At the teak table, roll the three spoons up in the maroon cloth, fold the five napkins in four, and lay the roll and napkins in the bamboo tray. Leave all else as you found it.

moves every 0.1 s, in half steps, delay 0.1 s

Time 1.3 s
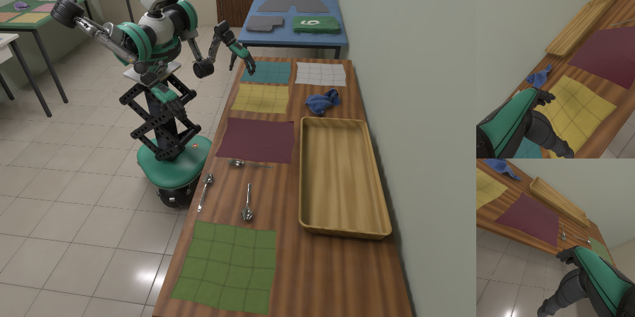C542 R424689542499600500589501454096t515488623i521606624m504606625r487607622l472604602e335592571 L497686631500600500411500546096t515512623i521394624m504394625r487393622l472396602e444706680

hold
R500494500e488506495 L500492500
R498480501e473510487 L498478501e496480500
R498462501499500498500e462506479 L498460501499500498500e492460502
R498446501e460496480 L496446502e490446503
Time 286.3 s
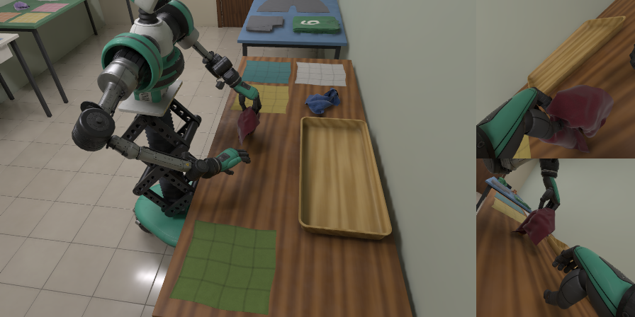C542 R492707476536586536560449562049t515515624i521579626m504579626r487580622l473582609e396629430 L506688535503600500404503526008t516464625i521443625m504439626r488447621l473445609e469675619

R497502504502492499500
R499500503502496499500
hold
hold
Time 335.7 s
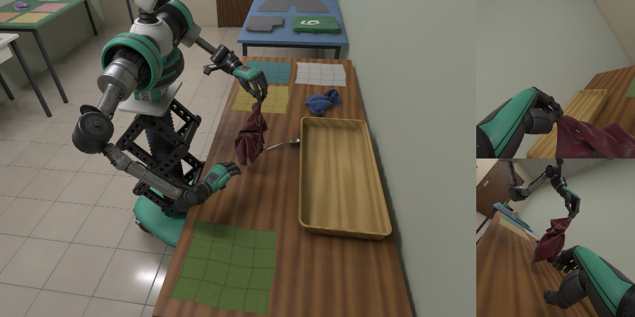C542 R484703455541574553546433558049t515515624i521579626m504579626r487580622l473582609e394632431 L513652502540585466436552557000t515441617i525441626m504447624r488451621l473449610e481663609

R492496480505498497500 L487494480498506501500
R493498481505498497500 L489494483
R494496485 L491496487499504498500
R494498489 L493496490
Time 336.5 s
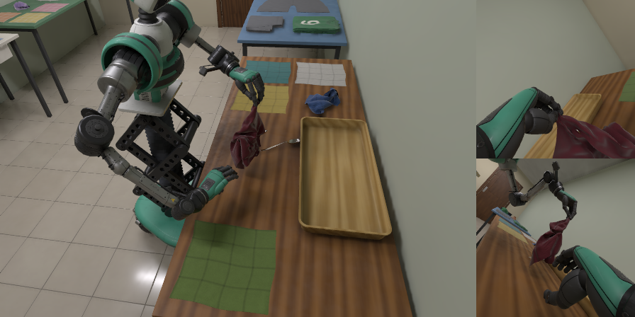C542 R482703450543571556543429556049t515515624i521579626m504579626r487580622l473582609e394636432 L509651497538585464439552559000t515441617i525441626m504447624r488451621l473449610e481663605

R500498500
hold
hold
hold
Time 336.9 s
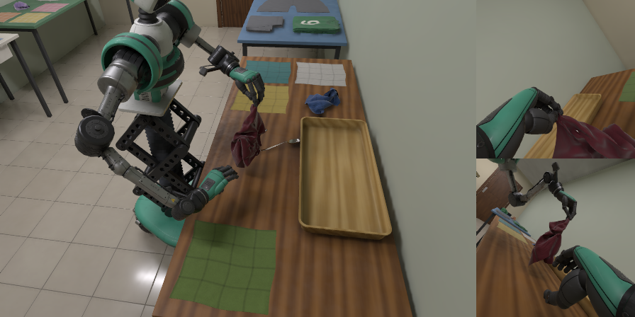C542 R482702450543571556543429556049t515515624i521579626m504579626r487580622l473582609e394636432 L510652497538585464439552559000t515441617i525441626m504447624r488451621l473449610e481663605

hold
hold
hold
hold
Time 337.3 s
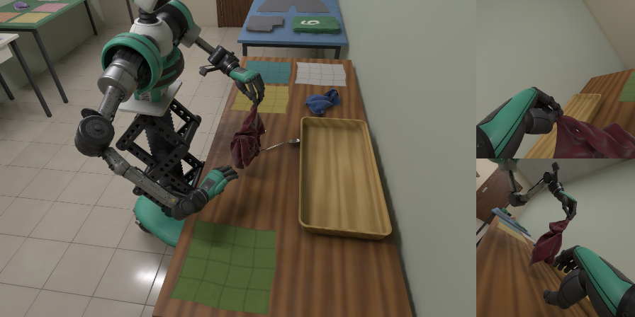C542 R482702450543571556543429556049t515515624i521579626m504579626r487580622l473582609e394636432 L509652497538585464439552559000t515441617i525441626m504447624r488451621l473449610e481663605

hold
hold
hold
hold
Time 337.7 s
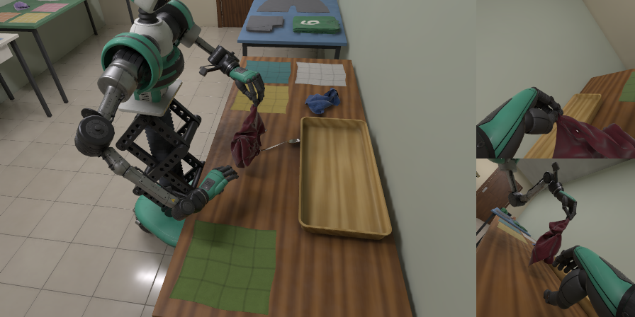C542 R482702450543571556543429556049t515515624i521579626m504579626r487580622l473582609e394636432 L510652497538585464439552559000t515441617i525441626m504447624r488451621l473449610e481663605

hold
hold
hold
hold
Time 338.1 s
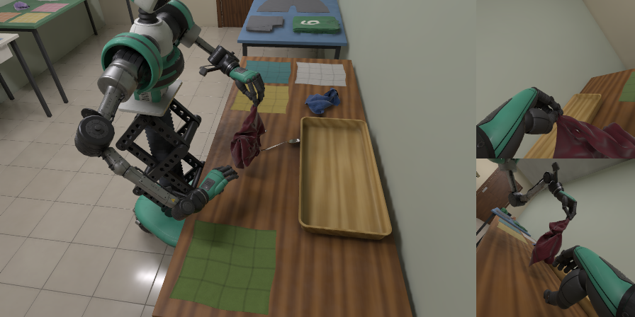C542 R482702450543571556543429556049t515515624i521579626m504579626r487580622l473582609e394636432 L510652497538585464439552559000t515441617i525441626m504447624r488451621l473449610e481663605

hold
hold
hold
hold
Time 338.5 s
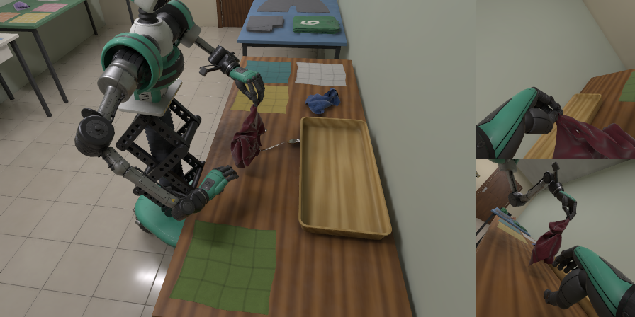C542 R482702450543571556543429556049t515515624i521579626m504579626r487580622l473582609e394636432 L510652497538585464439552559000t515441617i525441626m504447624r488451621l473449610e481663605

hold
hold
hold
hold
hold
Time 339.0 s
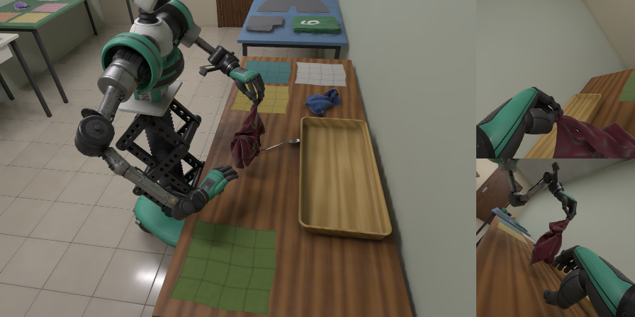C542 R482702450543571556543429556049t515515624i521579626m504579626r487580622l473582609e394636432 L510652497538585464439552559000t515441617i525441626m504447624r488451621l473449610e481663605

hold
hold
hold
hold
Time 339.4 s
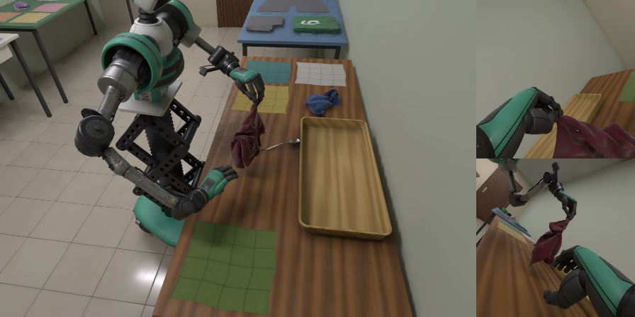C542 R482702450543571556543429556049t515515624i521579626m504579626r487580622l473582609e394636432 L510652497538585464439552559000t515441617i525441626m504447624r488451621l473449610e481663605

hold
hold
hold
hold
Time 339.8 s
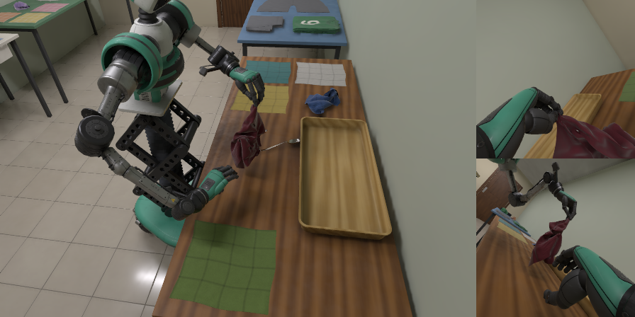C542 R482702450543571556543429556049t515515624i521579626m504579626r487580622l473582609e394636432 L510652497538585464439552559000t515441617i525441626m504447624r488451621l473449610e481663605

hold
hold
hold
hold
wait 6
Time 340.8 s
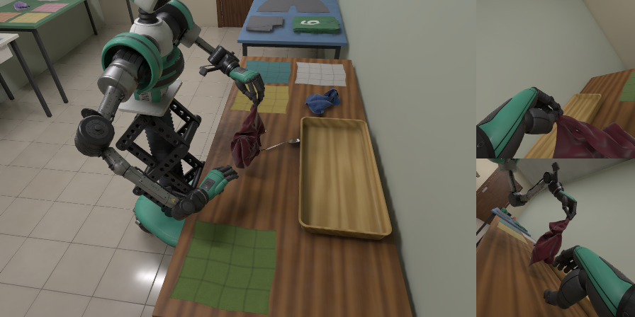C542 R482702450543571556543429556049t515515624i521579626m504579626r487580622l473582609e394636432 L510652497538585464439552559000t515441617i525441626m504447624r488451621l473449610e481663605

hold
hold
hold
hold
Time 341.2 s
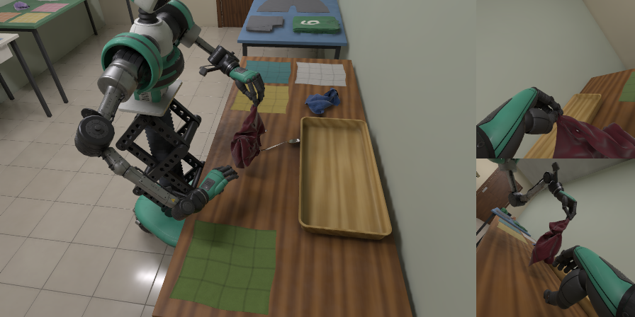C542 R482702450543571556543429556049t515515624i521579626m504579626r487580622l473582609e394636432 L510652497538585464439552559000t515441617i525441626m504447624r488451621l473449610e481663605

hold
hold
hold
hold
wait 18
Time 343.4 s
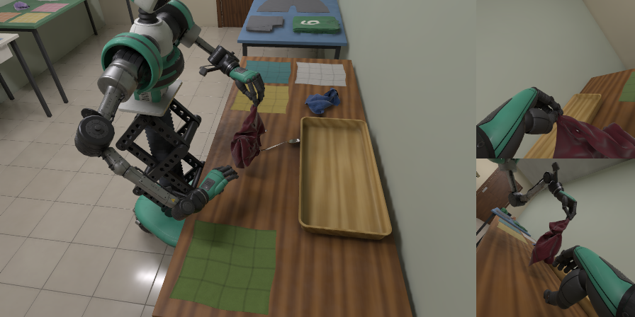C542 R482702450543571556543429556049t515515624i521579626m504579626r487580622l473582609e394636432 L510652497538585464439552559000t515441617i525441626m504447624r488451621l473449610e481663605

hold
hold
hold
hold
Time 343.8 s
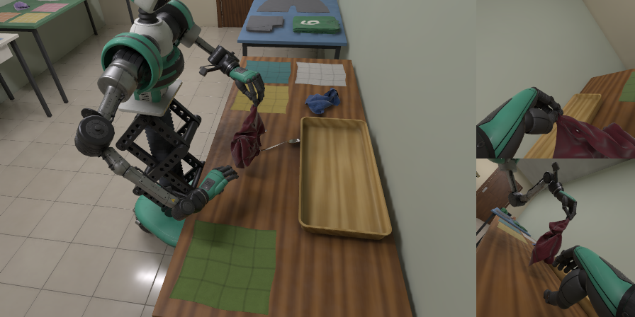C542 R482702450543571556543429556049t515515624i521579626m504579626r487580622l473582609e394636432 L510652497538585464439552559000t515441617i525441626m504447624r488451621l473449610e481663605

hold
hold
hold
hold
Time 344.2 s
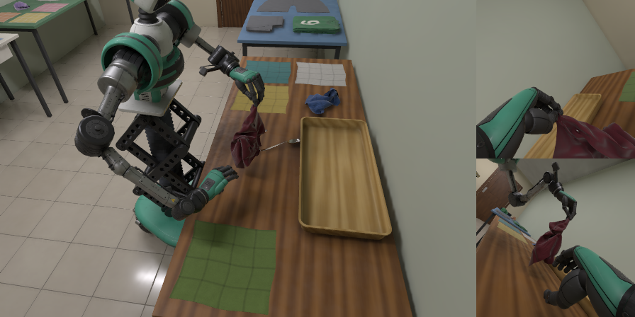C542 R482702450543571556543429556049t515515624i521579626m504579626r487580622l473582609e394636432 L510652497538585464439552559000t515441617i525441626m504447624r488451621l473449610e481663605

hold
hold
hold
hold
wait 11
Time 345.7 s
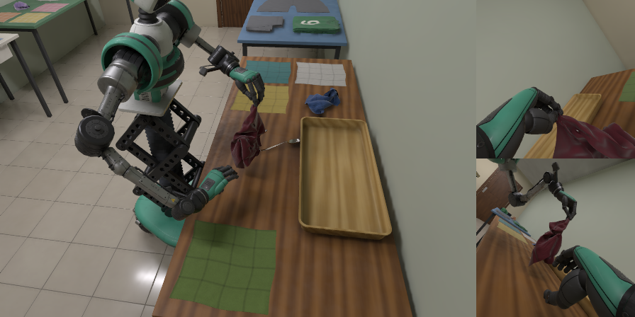C542 R482702450543571556543429556049t515515624i521579626m504579626r487580622l473582609e394636432 L510652497538585464439552559000t515441617i525441626m504447624r488451621l473449610e481663605

hold
hold
hold
hold
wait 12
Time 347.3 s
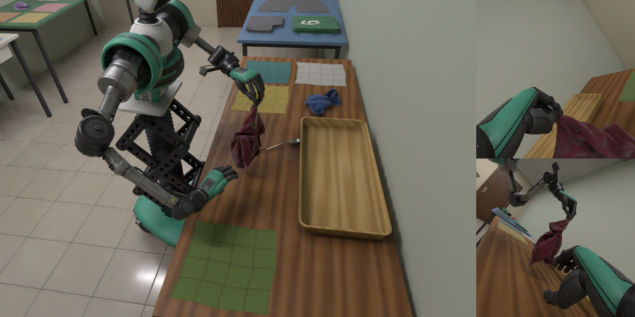C542 R482702450543571556543429556049t515515624i521579626m504579626r487580622l473582609e394636432 L510652497538585464439552559000t515441617i525441626m504447624r488451621l473449610e481663605

hold
hold
hold
hold
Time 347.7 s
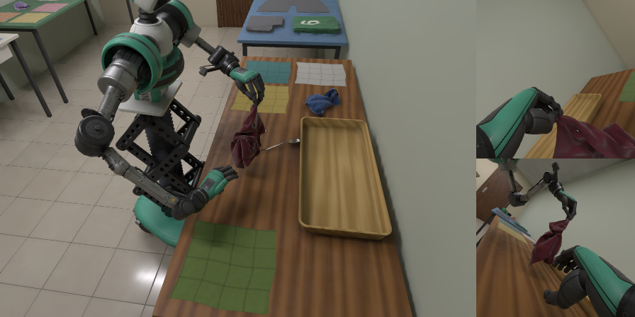C542 R482702450543571556543429556049t515515624i521579626m504579626r487580622l473582609e394636432 L510652497538585464439552559000t515441617i525441626m504447624r488451621l473449610e481663605

hold
hold
hold
hold
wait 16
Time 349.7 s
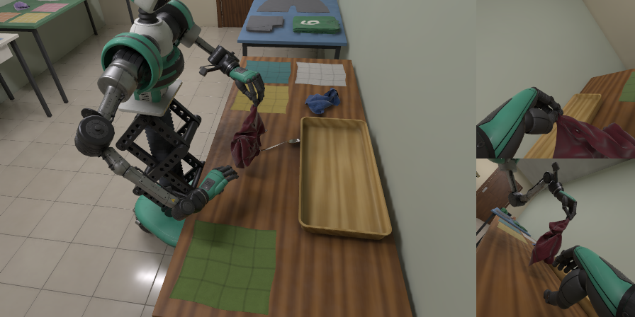C542 R482702450543571556543429556049t515515624i521579626m504579626r487580622l473582609e394636432 L510652497538585464439552559000t515441617i525441626m504447624r488451621l473449610e481663605

hold
hold
hold
hold
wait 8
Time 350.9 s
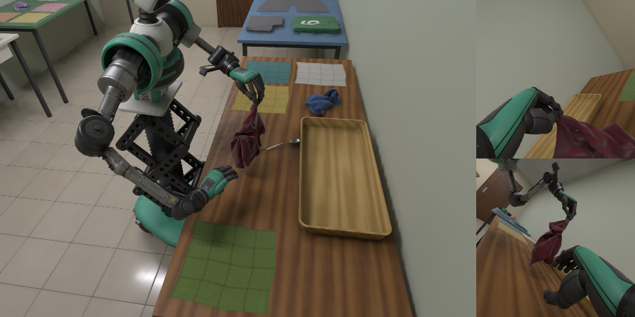C542 R482702450543571556543429556049t515515624i521579626m504579626r487580622l473582609e394636432 L510652497538585464439552559000t515441617i525441626m504447624r488451621l473449610e481663605

hold
hold
hold
hold
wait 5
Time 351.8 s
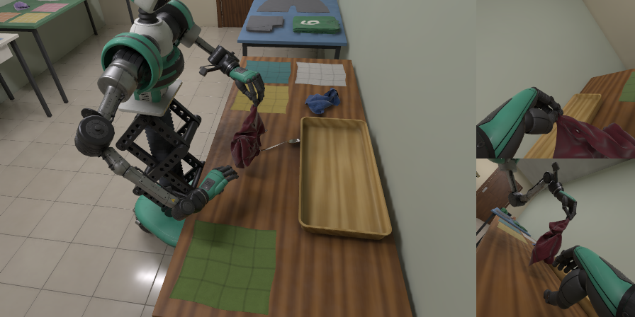C542 R482702450543571556543429556049t515515624i521579626m504579626r487580622l473582609e394636432 L510652497538585464439552559000t515441617i525441626m504447624r488451621l473449610e481663605

hold
hold
hold
hold
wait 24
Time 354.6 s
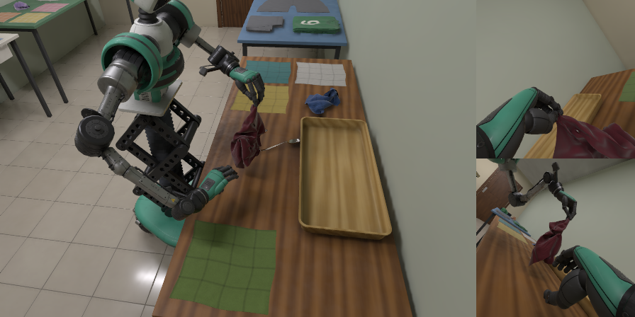C542 R482702450543571556543429556049t515515624i521579626m504579626r487580622l473582609e394636432 L510652497538585464439552559000t515441617i525441626m504447624r488451621l473449610e481663605

hold
hold
hold
hold
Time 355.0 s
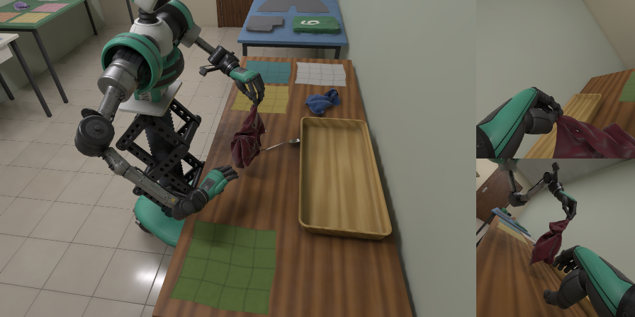C542 R482702450543571556543429556049t515515624i521579626m504579626r487580622l473582609e394636432 L510652497538585464439552559000t515441617i525441626m504447624r488451621l473449610e481663605

hold
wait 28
Rt500499500i500501500
R498500501501500502500m500501500
R499500503503502501500
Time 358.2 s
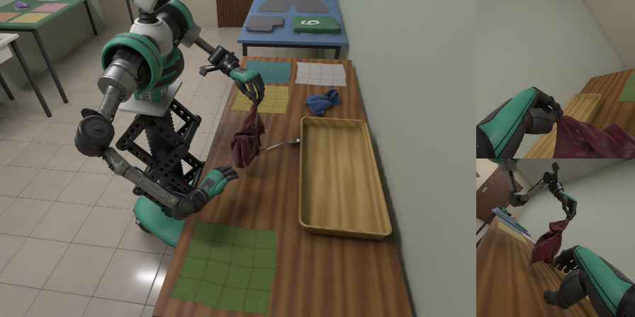C542 R482702450543571556543429556049t515515624i521579626m504579626r487580622l473582609e394636432 L510652497538585464439553559000t515441617i525441626m504447624r488451621l473449610e481663605

R500498504505504502500t500499500r500501500
R501498506506506503500
R499498507509508504500i500501500l500501500
R499498507509508504500
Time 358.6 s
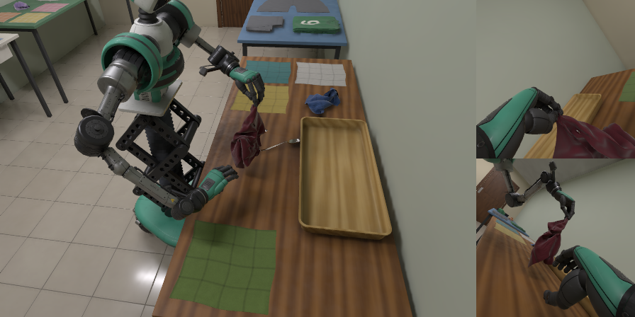C542 R482702451543570558545428553051t515514624i521580626m504580626r487581622l473582609e393636432 L510652497538585464439552559000t515441617i525441626m504447624r488451621l473449610e481663605

R499498507512510505500t500499500m500501500
R500498509512512505500
R499500512514512506500i500501500r500501500
R500498513517512507500
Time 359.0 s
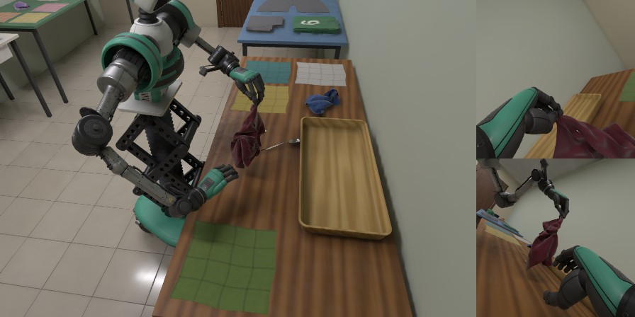C542 R482702452545567560551426544052t515513624i521580626m504581626r487581622l473583609e392635432 L510652497538585464439552559000t515441617i525441626m504447624r488451621l473449610e481663605

R500498513517514507500t500499500l500501500
R500498513517516507500
R500498513518516509500m500501500
R499498516520516508500
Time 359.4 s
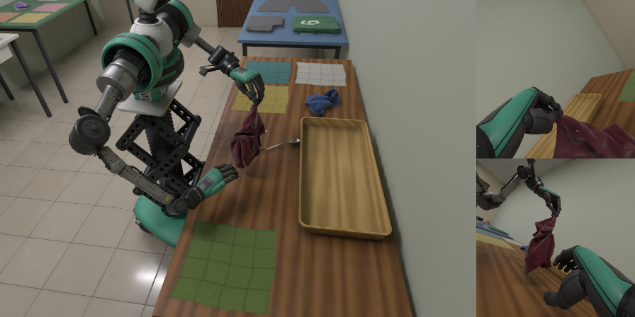C542 R482702455547562563558425530053t515512624i521581626m504581626r487582622l473584609e390635432 L510652497538585464439552559000t515441617i525441626m504447624r488451621l473449610e481663605

R499498516521518509500t500499500i500501500r500501500
R499498516521518509500
R500496518521518509500l500501500
R500496518523518509500
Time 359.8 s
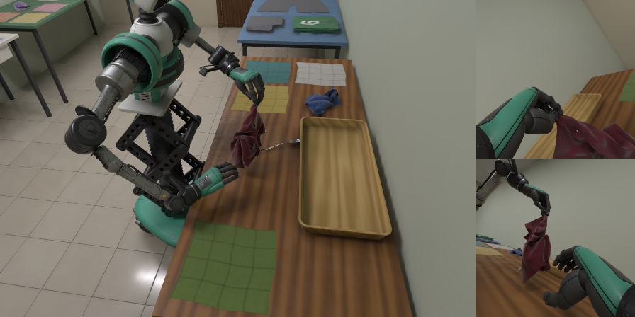C542 R482701458551556565566426512055t515512624i521582626m504582626r487582622l473584609e387636433 L510652497538585464439552559000t515441617i525441626m504447624r488451621l473449610e481663605

R499498519523520510500i500501500m500501500r500501500
R500498518523520510500
R499498521523520510500t500499500
R501498520523520510500
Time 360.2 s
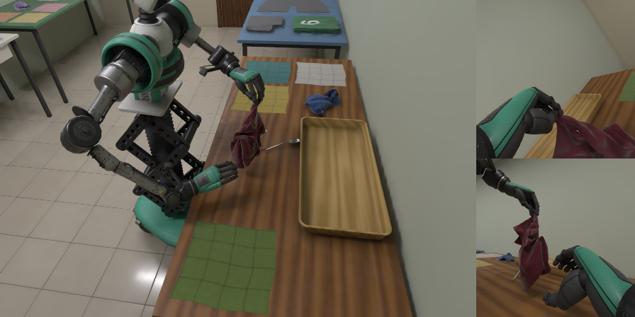C542 R483701462556549567571431492056t515512624i521583626m504582626r487583622l473585609e382637435 L510652497538585464439552559000t515441617i525441626m504447624r488451621l473449610e481663605

R499498521523520510500m500501500l500501500
R499496521523520510500
R499496521525522509500t500499500i500501500r500501500 L500496500
R499498521525522509500 L498494501
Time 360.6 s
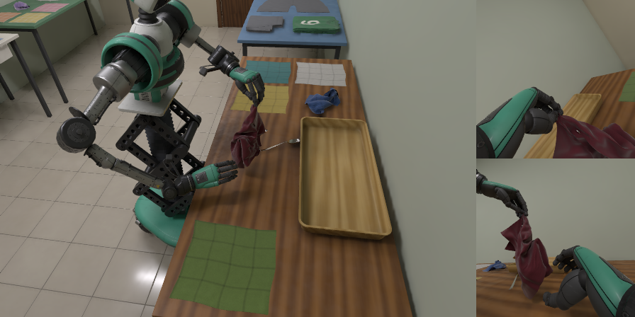C542 R483700466562543566574439471057t514511624i521583626m504583626r487583622l473586609e376640439 L510652497538585464439552559000t515441617i525441626m504447624r488451621l473449610e481663605

R499498521523520510500 L498492501
R499496521523518510500 L498490501499500498500
R501496520523518510500t501499500i500501500m500501500 L500488500
R499498521523520509500 L500486500
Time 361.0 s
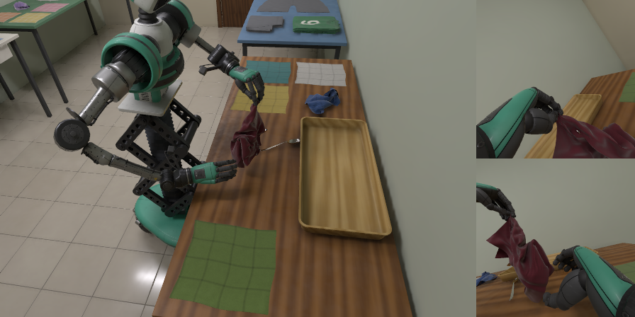C542 R483699470568536564572451451058t514510624i521584626m504583626r487584622l473586609e369644445 L509650497538585464439553559000t515441617i525441626m504447624r488451621l473449610e482663605

R499498519521520509500r500501500l500501500e468524539 L500486500
R499498519521518509500t500499500 L500486500
R500498518521516509500m500501500 L500484500497500499500
R500498518521516509500 L500484500
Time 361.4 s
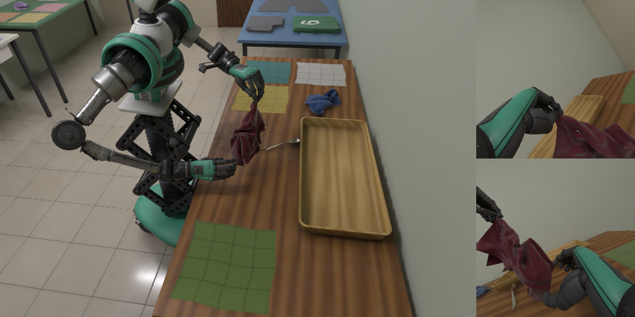C542 R483699473574532560567465435060t515509624i521584626m504584626r487585622l473587609e362649452 L509648497539585464439553559000t515441617i525441626m504447624r488451621l473449610e482662604

R500496518520516508500t500499500i500501500r500501500 L498484501
R500496518518516509500 L498484501
R501496515517516507500m500501500l500501500 L498482501499500498500
R500498513515514508500 L501484502
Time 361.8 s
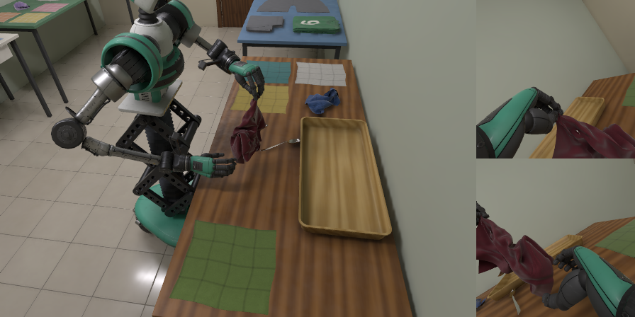C542 R483698477578528555561479424061t515509624i521585626m504585626r487585622l473587609e356655464 L509645497539584463439554558000t515441617i525441626m504447624r488451621l473449610e483661603

R500498513514512506500t500499500i500501500 L501484502
R500498513513512507500 L500486500
R501498511513510507500r501501500 L500486500499500498500e507490501
R500498509512508505500 L500486500
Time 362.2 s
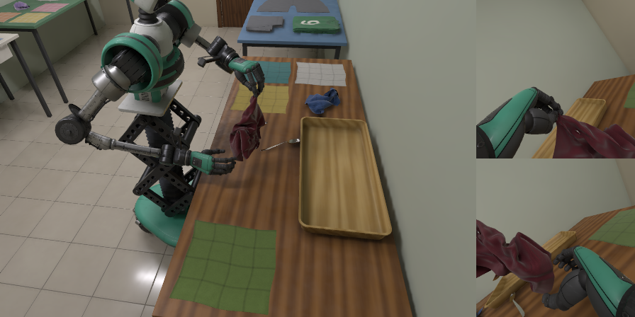C542 R484698479582527551555490417062t515508624i521586626m504586626r487586622l473588609e352661478 L509642497540584462440555558000t515441617i525441626m504447624r488451621l473449610e483660602

R500496509511508503500t500499500m500501500r500501500l500501500 L500488500
R500498509508506503500 L500490500
R501498506505506502500i500501500r500501500 L498492501
R500500504504504503500 L498492501
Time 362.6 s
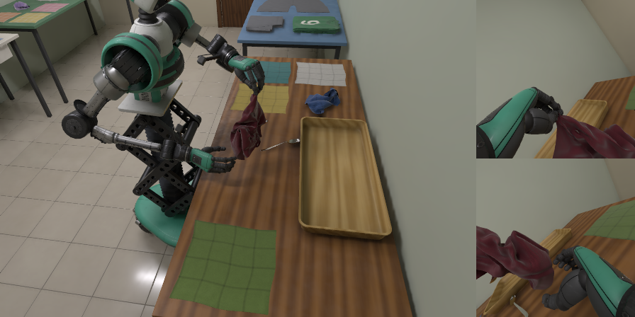C542 R484697481584526548550498413063t515507624i521586626m504586626r487587622l473589609e351664491 L510640497540583462440555558000t515441617i525441626m504447624r488451621l473449610e484658602

hold
hold
hold
hold
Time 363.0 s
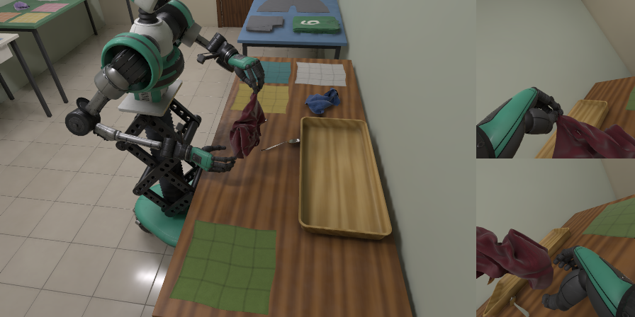C542 R484697481585526547548500412064t515507624i521587626m504586626r488587622l473590609e352665496 L509639497540583462440555558000t515441617i525441626m504447624r488451621l473449610e485658602

hold
hold
hold
hold
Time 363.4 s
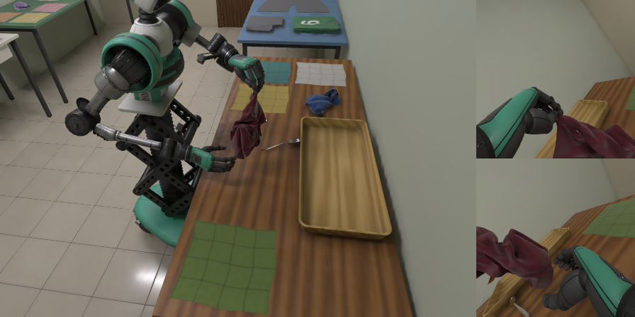C542 R484698481585526547548500413064t515507624i521587626m504586626r488587622l473590609e352665496 L509639497540583462440555558000t515441617i525441626m504447624r488451621l473449610e485658602

L500498500
hold
hold
hold
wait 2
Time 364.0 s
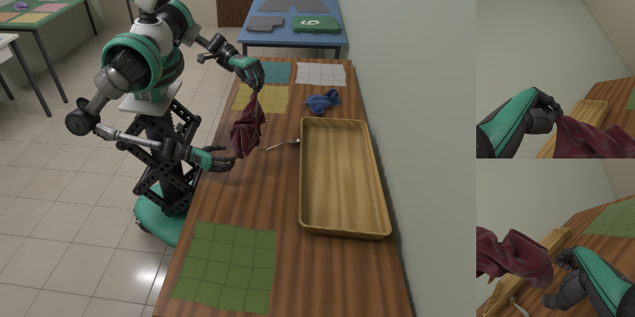C542 R484698481585526547548500413064t515507624i521587626m504586626r488587622l473590609e352665496 L509639497540583462440555558000t515441617i525441626m504447624r488451621l473449610e485658601

hold
hold
hold
hold
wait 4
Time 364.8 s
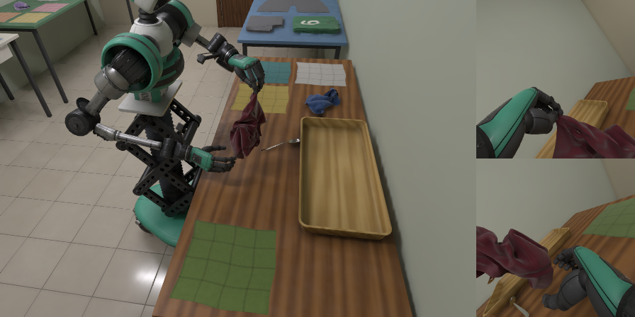C542 R484698481585526547548500412064t515507624i521587626m504586626r488587622l473590609e352665496 L509639497540583462440555558000t515441617i525441626m504447624r488451621l473449610e485658601

hold
hold
hold
hold
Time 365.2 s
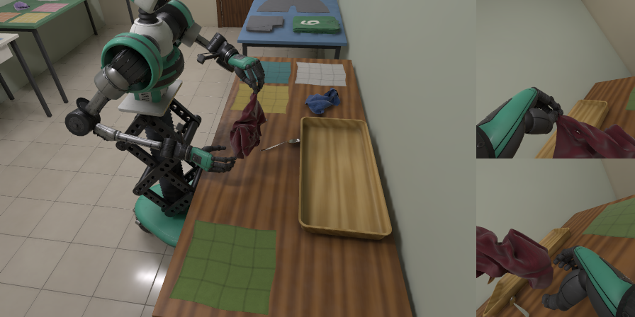C542 R484698481585526547548500412064t515507624i521587626m504586626r488587622l473590609e352665496 L509639497540583462440555558000t515441617i525441626m504447625r488451621l473449610e485658601

hold
hold
hold
hold
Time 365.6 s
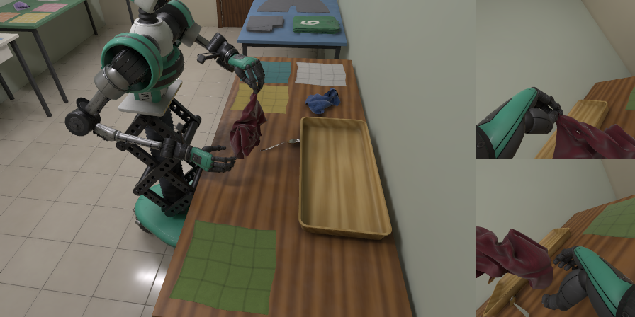C542 R484698481585526547548500413064t515507624i521587626m504586626r488587622l473590609e352665496 L509639497540583462440555558000t515441617i525441626m504447625r488451621l473449610e485658601

hold
hold
hold
hold
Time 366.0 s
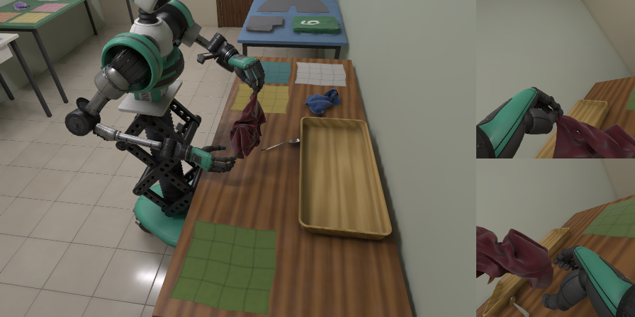C542 R484698481585526547548500413064t515507624i521587626m504586626r488587622l473590609e352665496 L509639497540583462440555558000t515441617i525441626m504447625r488451621l473449610e485658601

hold
hold
hold
hold
hold
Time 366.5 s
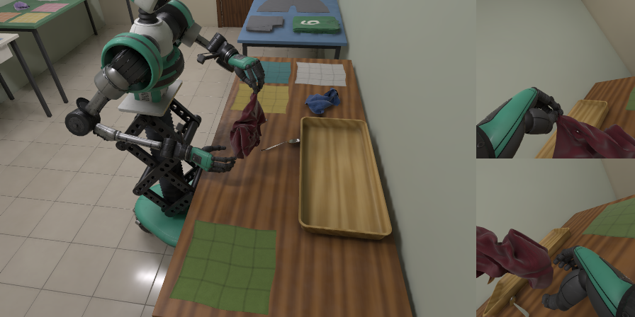C542 R484698481585526547548500413064t515507624i521587626m504586626r488587622l473590609e352665496 L509639497540583462440555558000t515441617i525441626m504447625r488451621l473449610e485658601

hold
hold
hold
hold
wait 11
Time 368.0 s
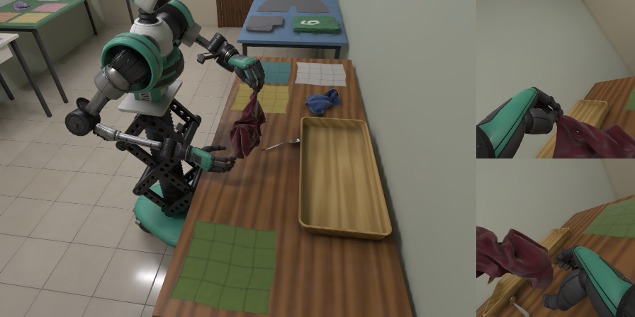C542 R484698481585526547548500413064t515507624i521587626m504586626r488587622l473590609e352665496 L509639497540583462440555558000t515441617i525441626m504447625r488451621l473449610e485658601

hold
hold
hold
hold
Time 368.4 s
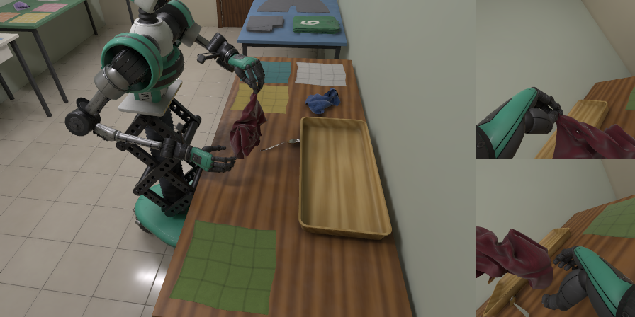C542 R484698481585526547548500413064t515507624i521587626m504586626r488587622l473590609e352665496 L509639497540583462440555558000t515441617i525441626m504447625r488451621l473449610e485658601

hold
hold
hold
hold
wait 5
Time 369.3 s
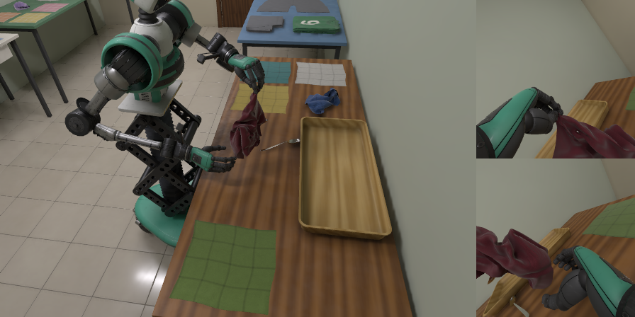C542 R484698481585526547548500413064t515507624i521587626m504586626r488587622l473590609e352665496 L509639497540583462440555558000t515441617i525441626m504447625r488451621l473449610e485658601

hold
hold
hold
hold
hold
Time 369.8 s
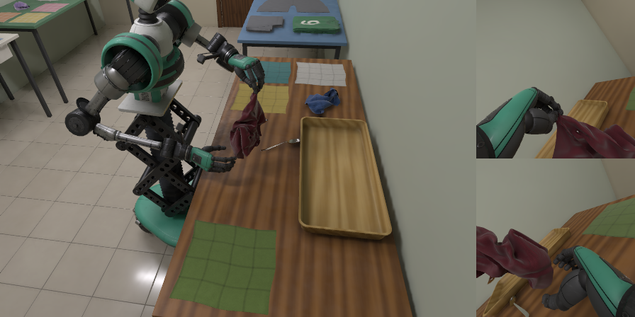C542 R484698481585526547548500413064t515507624i521587626m504586626r488587622l473590609e352665496 L509639497540583462440555558000t515441617i525441626m504447625r488451621l473449610e485658601

hold
hold
hold
hold
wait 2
